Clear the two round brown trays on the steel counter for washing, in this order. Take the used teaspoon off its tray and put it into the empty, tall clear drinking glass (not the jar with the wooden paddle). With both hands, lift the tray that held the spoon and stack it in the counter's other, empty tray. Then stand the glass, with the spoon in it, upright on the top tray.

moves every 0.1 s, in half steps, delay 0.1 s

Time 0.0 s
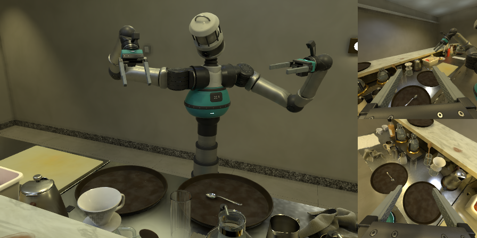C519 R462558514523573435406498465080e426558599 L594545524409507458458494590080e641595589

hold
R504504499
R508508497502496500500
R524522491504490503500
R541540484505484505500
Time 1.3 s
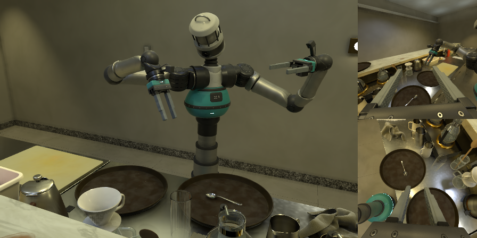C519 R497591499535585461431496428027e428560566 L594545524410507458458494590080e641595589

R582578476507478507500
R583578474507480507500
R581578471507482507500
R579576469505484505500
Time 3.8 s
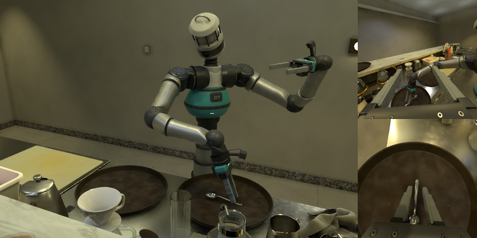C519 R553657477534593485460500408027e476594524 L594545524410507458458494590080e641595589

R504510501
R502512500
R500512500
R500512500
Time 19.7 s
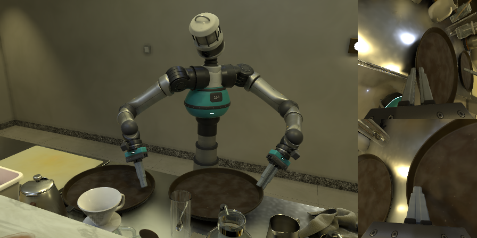C519 R468656495528584453412542523000e438608589 L580654489442572462424436496008e630600577

R539506496500500500500 L527522496
R545502496 L513514496
R549502497 L506506499
R547502497 L502502500
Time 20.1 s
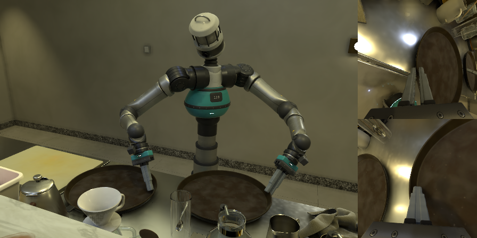C519 R476658494528584453412542523000e440610586 L585658488442572462423436495008e629601577

R543500498
R530492500
R516480500502500500510
R510468501500500500507
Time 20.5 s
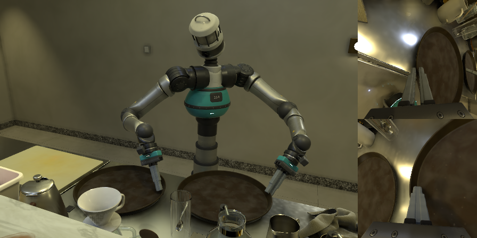C519 R483656493528584454412542523000e441611583 L585658489442572462423436495008e629601577

R514464504500500498512
R527474510
R543486512500500500516
R550494515
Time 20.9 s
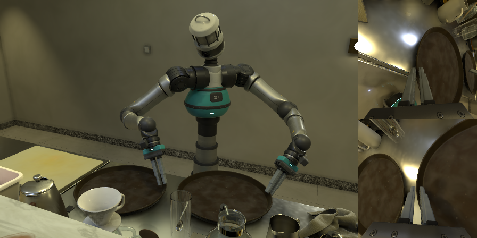C519 R488650494528584454413542523017e441611581 L585658489442572462423436495008e629601577

R548494515500500500504
R537496511
R523498505
R512500504
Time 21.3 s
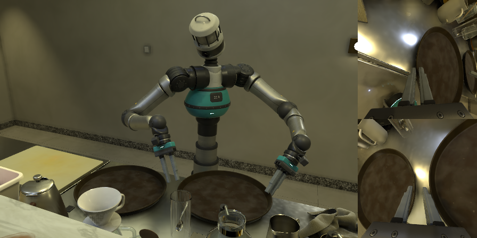C519 R497649497528584454412542524026e443613579 L585658489442572462423436495008e629601577

hold
hold
hold
R502506500
R504514501e500500500
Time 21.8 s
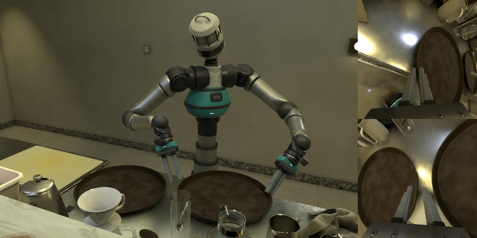C519 R498649497528584454413542523026e443613579 L585658489442573462423436495008e629601577

R510522499
R512528500
R512528500
R510524499
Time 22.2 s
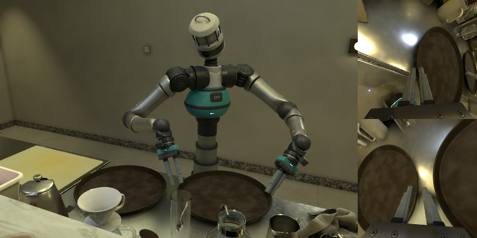C519 R500654497528584454413542524026e444615579 L585658489442572462423436495008e629601577

R508516497
R506510499
R502506500
hold
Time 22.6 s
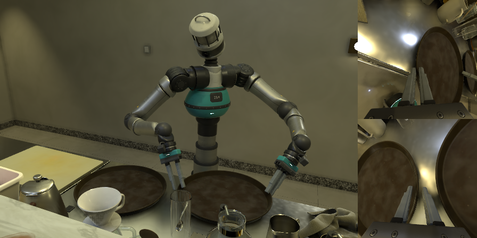C519 R502658497528584454413542523026e446616579 L585658488442572462423436495008e629601577

hold
R500500500500500500474
hold
hold
hold
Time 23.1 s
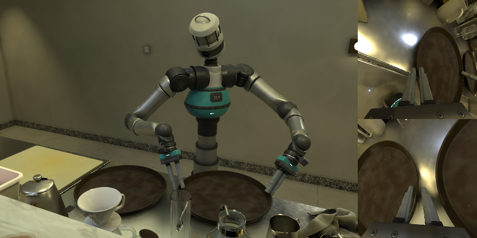C519 R501658497528584454413542523013e446616579 L585658489442572462423436495008e629601577

hold
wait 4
R498498500 L500498500
R498494500 L500494500
R500490500 L500488500
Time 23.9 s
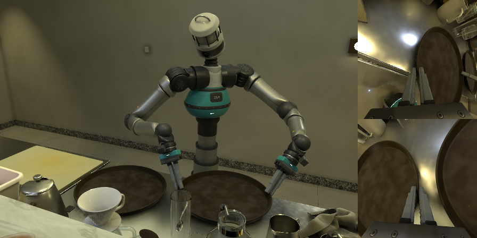C519 R501657497529584454413543523009e445616579 L585658489442573462423436495008e629601577

R500482502 L502482502
R499474504 L499474504
R491466507 L491466507
R480462509 L481462507
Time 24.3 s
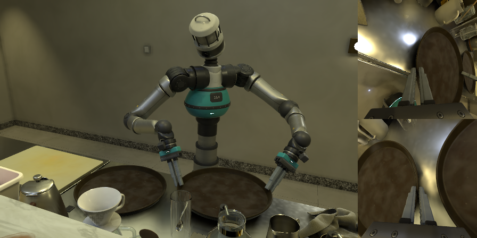C519 R501652498529584454413543523009e444614579 L585653489443573462423436495008e631599578

R460464508 L460464508
R440470507 L440470509
R420478509 L420478510
R408486509 L407486511
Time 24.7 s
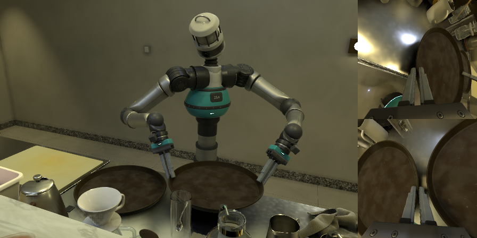C519 R489646500529584454413543523009e439609585 L573647491443573461423437495008e632597577

R402492508 L400492510
R400498508 L398496509
R398500509 L398498509
R398500509 L395498511502504502500
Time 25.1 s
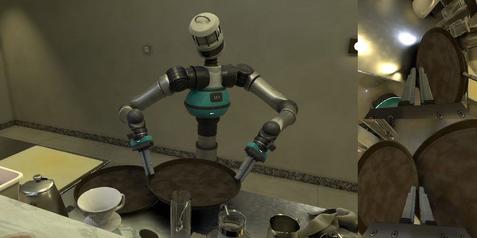C519 R467645502529584454413543523009e437606595 L551646493443573461423437495008e625598571

R398500509 L397498511
R398500507 L397500511
R398502507 L397500511
R398502507 L397500511
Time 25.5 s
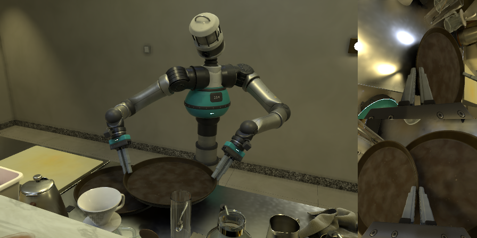C519 R445645504529584454412542523009e436604598 L529646495443573462423437495008e613601564

R400502508 L397500511
R400502508 L397502511
R398502507500500500500 L397502511
R400504508 L398502509e422498481
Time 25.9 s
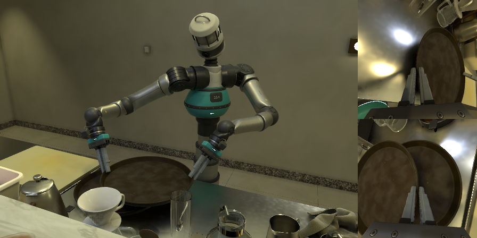C519 R423645506529584454412543523009e434600594 L507647497443573462423437495008e596603559

R406508508 L404506508
R418512508 L416510508
R439518505 L436514509
R461520502 L459516506
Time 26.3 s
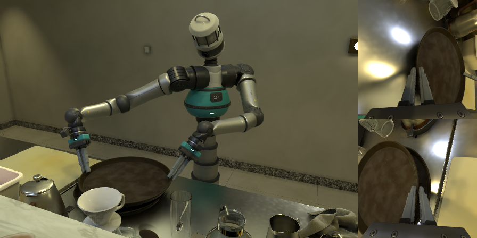C519 R405648508529584454413543523009e431596587 L489649499443573462423437495008e581603557

R482516501 L479514503
R494510499 L494508501
L500502502
hold
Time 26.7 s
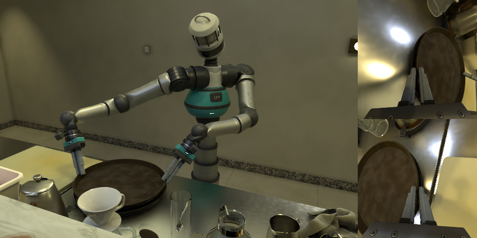C519 R402650508528584454413542523009e431596584 L486651499443573462423436495008e578603558

hold
R502502500 L500500502
R502506500 L500504502
R502508502 L500508502
R500510502 L499510504
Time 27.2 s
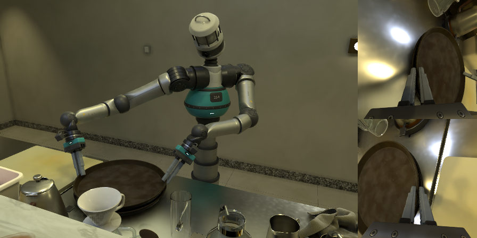C519 R402651508528584454412542524009e432596585 L486652499443573462423436495008e578604558

R500510500 L500510502
R500510500 L500508500
R500508500 L500508500
R502510500 L500510502
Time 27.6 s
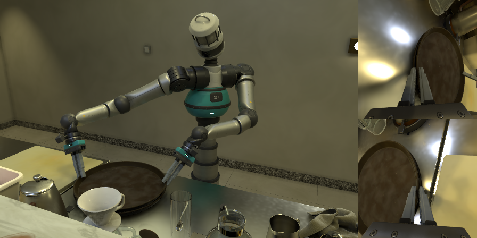C519 R402653508528584454413542524009e432597584 L486654499442572462423436495008e577605559

R500498500 L500500500500500500500
hold
hold
hold
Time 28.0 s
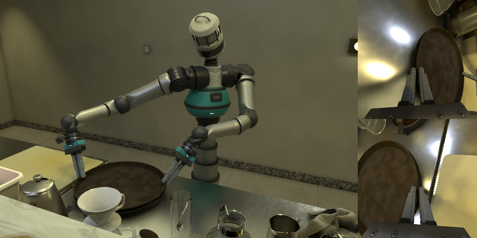C519 R402653508528584454412542524009e432597584 L486654499442572462423436495008e578605559

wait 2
R500498500500500500510 L502498502500502500510
R498496500500500500512 L504498503500502500512
R496496501 L506496501
L506496499
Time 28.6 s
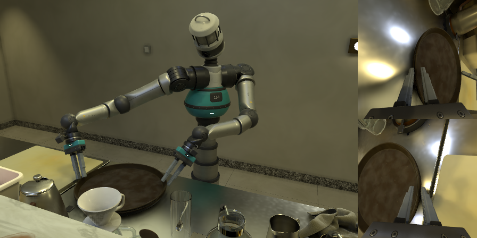C519 R402653508528584454412542524021e432596584 L487653499442572463423436496020e579605559

R498500502
hold
hold
hold
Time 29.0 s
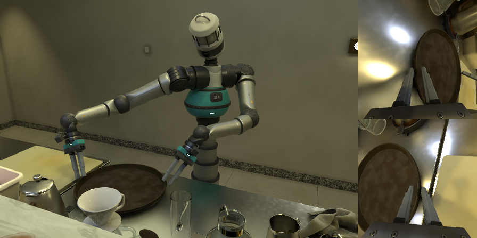C519 R401653508528584454412542524021e432596584 L487653499442572463423436496020e579604558

R494490501
R490476503498500498500
R482456497495506495500
R475444490491516493500 L502498500
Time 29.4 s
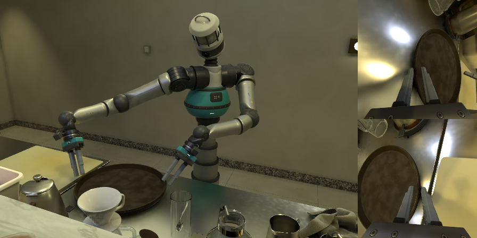C519 R399647508529583452414544524021e431594584 L487653499442572463423436496020e579604558

R479446475482534483500 L504496501
R486458460472550474503 L504496501
R487466450466560469500 L504494501
R487468448464562468500 L506492501
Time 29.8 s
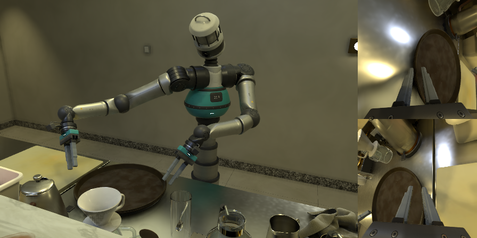C519 R395638501521568430434563540024e433599588 L488652499442572463423436496020e580604558

R487468450462562466500 L508492501
R487468454463562464505e544566517 L510492501
R485470463463558460500e547562509 L510488501
R484468471460552456503 L510486499
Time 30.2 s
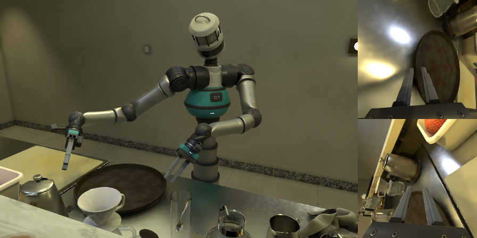C519 R392631491499542409474587541029e441612592 L490650500442572463423436496020e582604558

R483470479459548452500 L512486500
R482470483459548452503 L514486502
R482472487461546452500 L518484505500498498500
R483472489459546452504 L520484505
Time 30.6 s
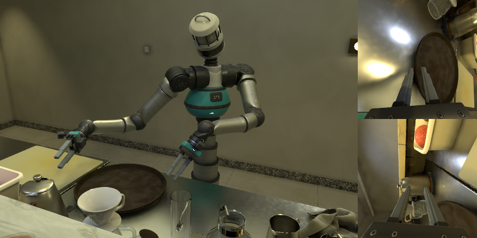C519 R388624488476517405518598513035e451622590 L493647500442573462423436495020e586603558

R485478494457544449500 L520484503498500498500
R486484498457540449505e569544456 L521484505
R485488504455538447500 L523482505500500498500
R489492506453538447505 L525482508501500496500
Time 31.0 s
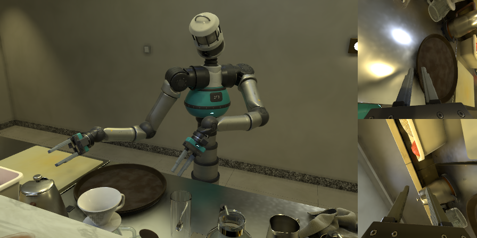C519 R385620487451501413551582472044e466631581 L498643501443573462422437496020e591602557

R491496509453536449500 L527482508499500496500
R491498509453536449506 L527484510499500496500
R495504509453536449500 L529484508499498496500
R503512510451536448505 L529484508499498496500
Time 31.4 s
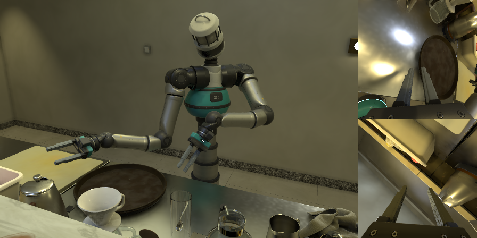C519 R383620489428496430562542434055e487632559 L504639503446574460420440496020e596600558

R508518511451536448500 L531482511499500496500
R511518510454532453500 L529484510501500494500
R509512505472520472500e544446432 L517490507501500496500
R502504502489508490500e519458454
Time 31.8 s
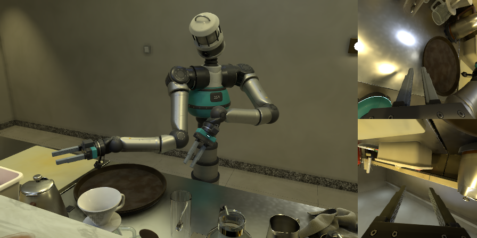C519 R386624491415502448552500415060e502621540 L509636504449576460418442496020e601598558

Re508462461
Re504460460
Re500454460
Re496448459 L500500500
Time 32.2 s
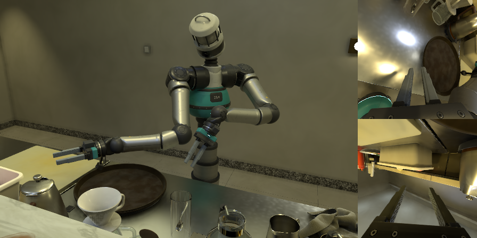C519 R385624491414502448552499414060e503612531 L509636504449576460418443496020e601598558

Re492446460
R504506501491506491506e498440461 L506498501
R511516506472520470500 L517490507498500498500
R523524507456532455507e527434470 L527484510499498496504
